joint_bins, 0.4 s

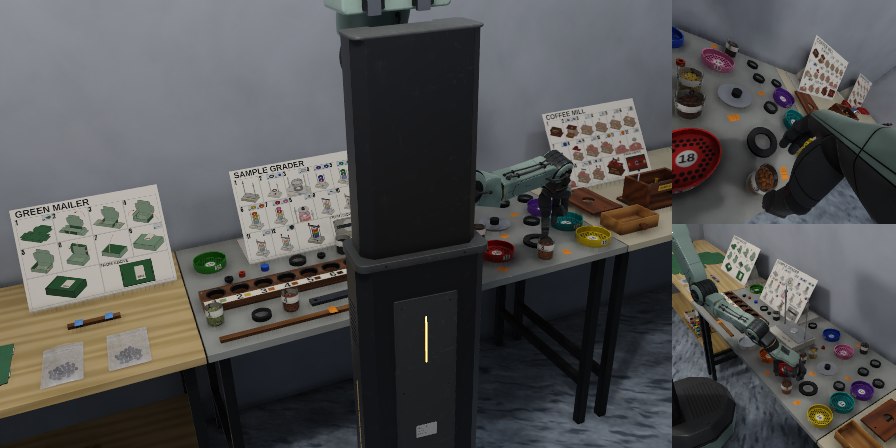R joints 72 29 62 22 -60 -39, 364 -602 109, 0 0 -100, 78 -63 0, 74, tips 20 9 149, 31 103 150, 8 103 150, -14 48 80. Torso joints 738. Base. Camera -1153 386 957, 88 -20 -42, -25 -97 -6

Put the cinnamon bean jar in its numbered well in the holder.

128 131 100 134 151 117 140 128 132 128 128 122 128 128 122 128 128 128 128 128 128 128 128
